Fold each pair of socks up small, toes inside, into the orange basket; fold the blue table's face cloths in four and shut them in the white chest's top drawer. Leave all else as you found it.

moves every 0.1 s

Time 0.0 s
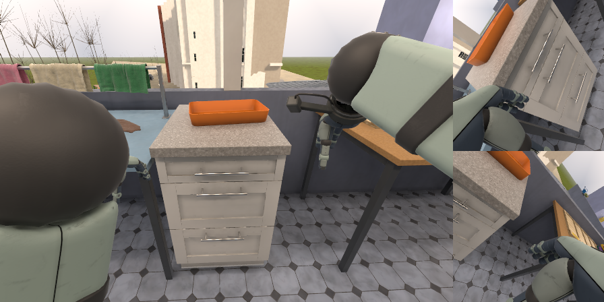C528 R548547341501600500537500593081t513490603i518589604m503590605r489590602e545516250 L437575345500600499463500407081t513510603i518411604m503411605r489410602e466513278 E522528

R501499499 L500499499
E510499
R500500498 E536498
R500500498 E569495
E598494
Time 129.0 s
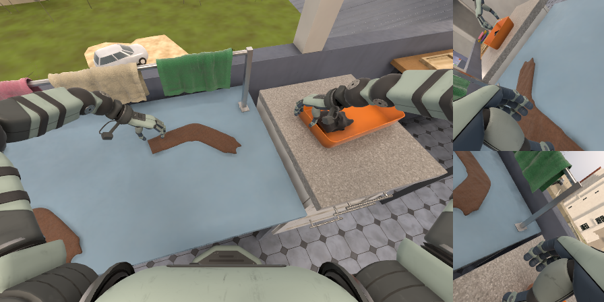C558 R562622364500600501443500582052t513508604i518571605m503572605r490573602e592535287 L427641358500600500403500477052t512493604i518429605m503428605r490428602e395556294 E500557

R455503496500489500500 L497509507500499500500
R454503497500489500500 L497509507500498500500
R454504498500490500500 L498509506501496500500
R454505499500490500500 L499508506501495500500
R454509499500491501500 L498509505501495500500
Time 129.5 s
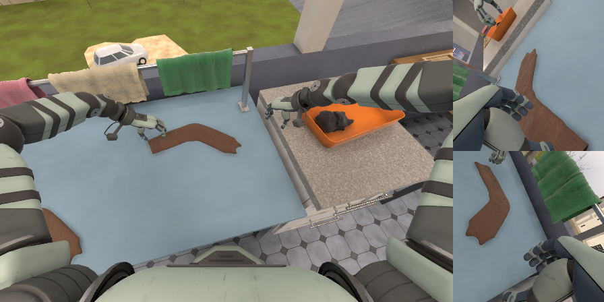C558 R537625364500600500428500570052t513507604i518571605m503572605r490573602e581535294 L426646362500600500404500472052t512493604i518429605m503428605r490428602e397561296 E500557

R453512500500491501500 L499509505501496500500
R453515500500491500500 L499509505500496500500
R455517501500492500500 L499509505500496500500
R459519501500492500500 L499509505501496500500
R463521501500492500500 L500509504501496501500
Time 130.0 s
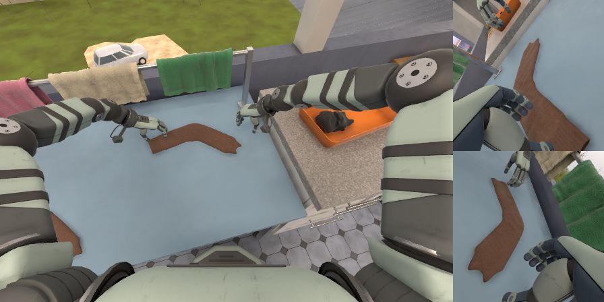C558 R513634365500600500418501558052t513507604i518571605m503572605r490573602e566541304 L426652366500600501406500465052t512493604i518429605m503428605r490428602e399566298 E500557

R468521501500493501500 L500507503501496501500
R473522501501493501500 L500507503500496500500
R479522501501494500500 L500507503500496500500
R484524501500495500500 L501507502501497500500
R487526501500496500500 L500507502501497500500
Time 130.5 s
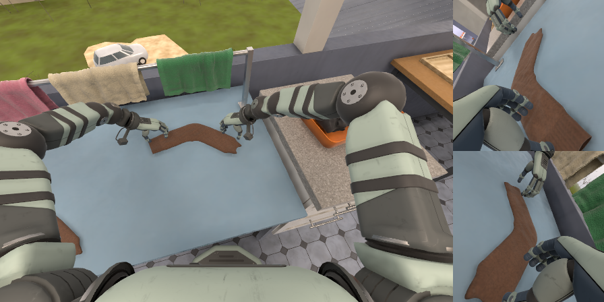C558 R500647366500600499412500548052t513507604i518571605m503572605r490573602e555553310 L425656368500600502409500458052t512493604i518429605m503428605r490428602e400569299 E500557

R490527500501497500500 L500507501500497500500
R492527500501498500500 L501506501500497500500
R494524499500498501500 L501504501
R497515499 L501502500
hold
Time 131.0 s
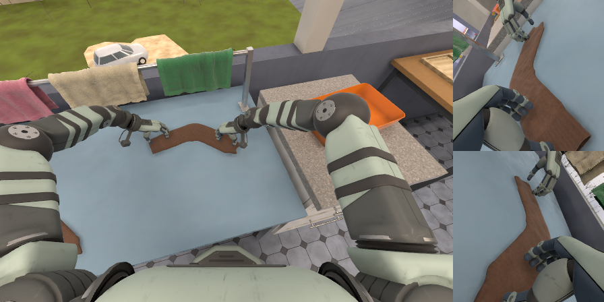C558 R497659367500600500411500545052t513507604i518571605m503572605r490573602e550565312 L425659369500600501410500455052t512493604i518429605m503428605r490428602e401572299 E500557

hold
hold
hold
R502499499
R503499500
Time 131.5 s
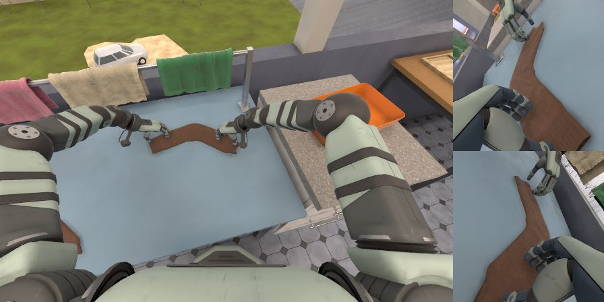C558 R497659367500600500411500545052t513507604i518571605m503572605r490573602e550565312 L425659369500600502410500455052t512493604i518429605m503428605r490428602e401572299 E500557

hold
hold
hold
R501501498 L501501498
R501504498 L502503498
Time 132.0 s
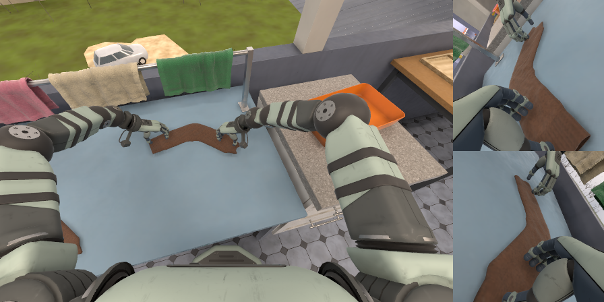C558 R497659367500600500411500545052t513507604i518571605m503572605r490573602e550566312 L425660369500600502410500455052t512493604i518429605m503428605r490428602e401572299 E500557

R501505498 L502505499
R501505498 L502505499
R502506498e501509500 L502506498
R501506498e501510500 L502506498
R501505498e499509501 L502505499
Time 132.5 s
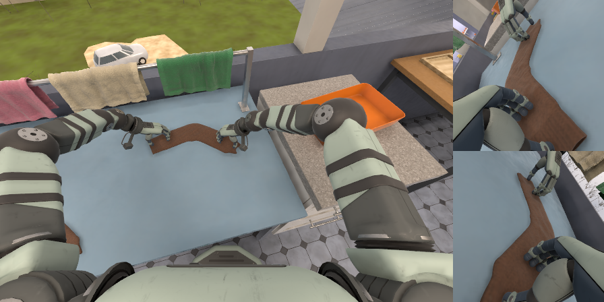C558 R497663367499600500411500545052t513507604i518571605m503572605r490573602e551568312 L425663369500600502410500455052t512493604i518429605m503428605r490428602e402575300 E500557

R501504498e498507501 L502504499
Re500506501 L502502498
hold
hold
R501499499
